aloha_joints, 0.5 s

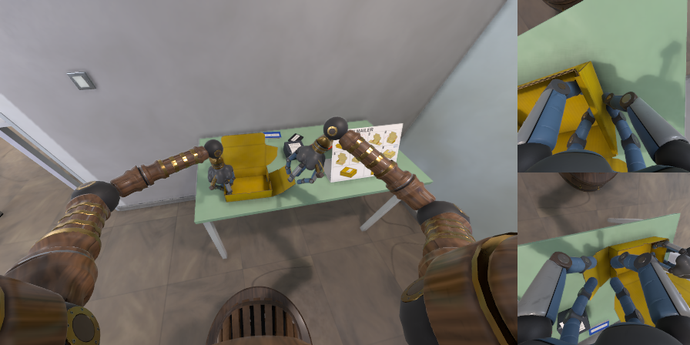R joints 60 61 -80 112 80 -93 3, 627 -207 191, 1 37 -93, 71 65 27, 44, tips 0 -32 179, 31 0 179, 0 32 179, -32 0 179. L joints 39 67 -96 92 68 -84 -4, 695 149 36, -1 -2 -100, -52 86 -2, 8, tips 0 7 179, 36 -2 178, 1 -20 179, -20 0 178. Torso joints 375. Base. Camera 116 -6 817, 66 -4 -75, -6 -100 0
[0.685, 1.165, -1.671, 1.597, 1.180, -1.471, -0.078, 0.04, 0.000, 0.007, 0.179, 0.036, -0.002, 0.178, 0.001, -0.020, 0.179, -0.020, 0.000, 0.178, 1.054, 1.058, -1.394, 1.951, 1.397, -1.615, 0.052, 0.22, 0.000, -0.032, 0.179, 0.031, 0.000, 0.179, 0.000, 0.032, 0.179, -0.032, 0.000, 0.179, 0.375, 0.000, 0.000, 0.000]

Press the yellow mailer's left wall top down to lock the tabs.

[0.684, 1.162, -1.674, 1.593, 1.177, -1.467, -0.080, 0.00, 0.000, -0.001, 0.174, 0.035, 0.001, 0.178, 0.000, -0.013, 0.175, -0.020, -0.001, 0.178, 1.050, 1.054, -1.381, 1.793, 1.444, -1.579, -0.131, 0.23, 0.000, -0.032, 0.179, 0.032, 0.000, 0.179, 0.000, 0.032, 0.179, -0.032, 0.000, 0.179, 0.374, 0.000, 0.000, 0.000]
